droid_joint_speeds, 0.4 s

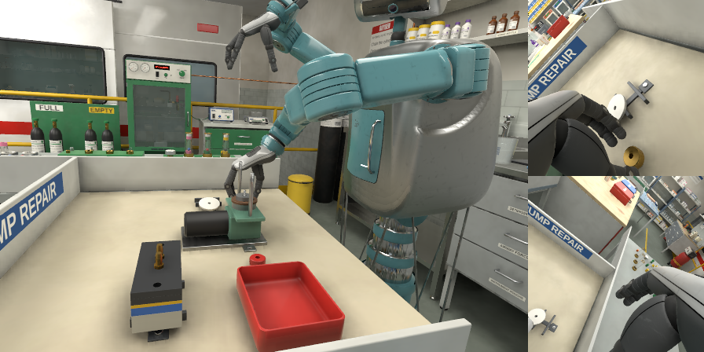R joints 129 21 -83 106 -96 96 -96, 464 -33 369, 0 0 -100, 100 0 0, 96, tips 15 -12 123, 21 106 124, 4 106 125. L joints 90 21 -106 113 38 -87 110, 473 55 35, 0 0 -100, -99 -16 0, 35, tips 15 -22 125, 23 -72 126, 7 -72 125. Torso joints 262. Base. Camera 535 834 284, -13 -96 -24, -99 12 6

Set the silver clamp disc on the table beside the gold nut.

[0.00, 0.00, 0.00, 0.00, 0.00, 0.00, 0.00, 0.00, 0.000, 0.000, 0.000, 0.000, 0.000, 0.000, 0.000, 0.000, 0.000, 0.04, 0.01, 0.05, 0.04, 0.06, -0.04, -0.02, 0.63, 0.000, 0.000, 0.000, 0.000, 0.000, 0.000, 0.000, 0.000, 0.000, 0.000, 0.000, 0.000, 0.000]
